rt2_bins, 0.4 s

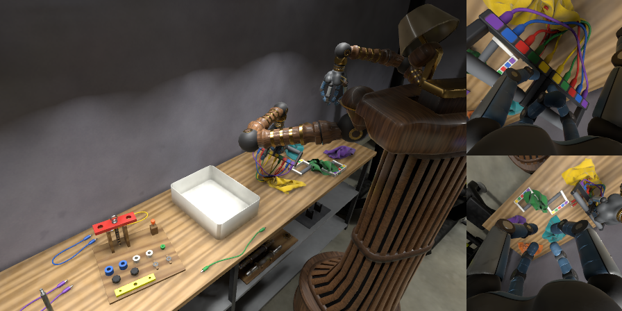R 547 47 486, 0 0 -100, 81 58 0, 44, tips 0 -32 178, 31 0 179, 0 31 178, -32 0 179. L 596 324 162, 6 -6 -100, -57 82 -8, 105, tips 0 150 153, 26 -1 181, 0 26 114, -21 1 177. Base. Camera -899 1093 1170, 80 -26 -54, -28 -96 5

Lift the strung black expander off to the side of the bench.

0 128 128 128 128 128 128 198 128 128 128 128 128 128 128 128 128 128 128 128 106 116 128 129 129 72 118 128 128 128 128 128 128 128 128 128 128 128 128 128 128 128
